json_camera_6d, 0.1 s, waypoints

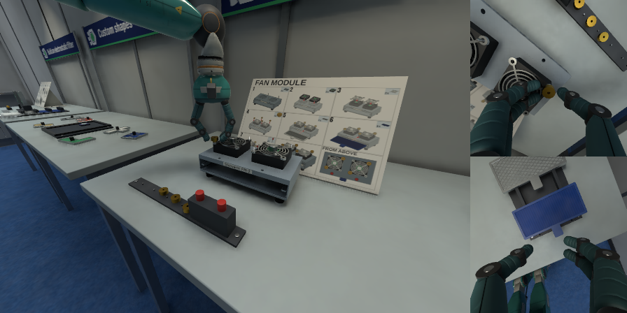R 423 71 -21, 20 80 56, 60 35 -72, 47, tips 0 -33 145, 12 31 146, -12 31 146. L -56 -58 428, 0 90 43, -100 3 -7, 26, tips 0 22 146, 12 -21 147, -12 -20 147. Base. Head 32 25. Camera 249, 0 -91 -42
{"right": {"position": [0.423, 0.071, -0.021], "rotation": [0.772, -0.483, 0.413, 0.602, 0.347, -0.720], "gripper": 0.047, "thumb": [0.000, -0.033, 0.145], "index": [0.012, 0.031, 0.146], "middle": [-0.012, 0.031, 0.146]}, "left": {"position": [-0.056, -0.058, 0.428], "rotation": [0.077, 0.428, -0.900, -0.997, 0.035, -0.069], "gripper": 0.026, "thumb": [0.000, 0.022, 0.146], "index": [0.012, -0.021, 0.147], "middle": [-0.012, -0.020, 0.147]}, "base": [0.000, 0.000, 0.000], "head": [0.555, 0.436]}

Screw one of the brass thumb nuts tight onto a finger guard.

{"right": {"position": [0.423, 0.071, -0.021], "rotation": [0.766, -0.487, 0.419, 0.611, 0.351, -0.709], "gripper": 0.048, "thumb": [0.000, -0.033, 0.145], "index": [0.012, 0.032, 0.146], "middle": [-0.012, 0.032, 0.146]}, "left": {"position": [-0.056, -0.058, 0.429], "rotation": [0.170, 0.423, -0.890, -0.985, 0.076, -0.152], "gripper": 0.027, "thumb": [0.000, 0.023, 0.146], "index": [0.012, -0.021, 0.146], "middle": [-0.012, -0.020, 0.147]}, "base": [0.000, 0.000, 0.001], "head": [0.540, 0.436]}
